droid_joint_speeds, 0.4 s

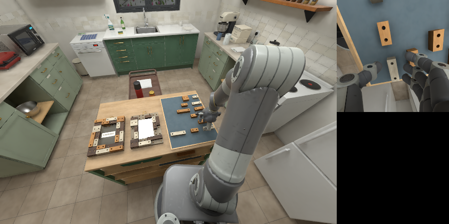R joints 10 24 -4 124 -5 35 -25, 495 -102 87, 4 0 -100, 100 0 4, 50, tips 0 -38 176, 30 35 178, 0 35 178, -30 35 178. Torso joints 832. Base. Camera 16 160 815, 63 3 -78, 4 -100 0

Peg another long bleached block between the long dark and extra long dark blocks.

[0.38, 0.18, 0.14, -0.18, -0.07, 0.02, -0.73, 0.67, 0.000, 0.000, 0.000, 0.000, 0.000, 0.000, 0.000, 0.000, 0.000, 0.000, 0.000, 0.000, 0.000, 0.000, 0.000, 0.000]
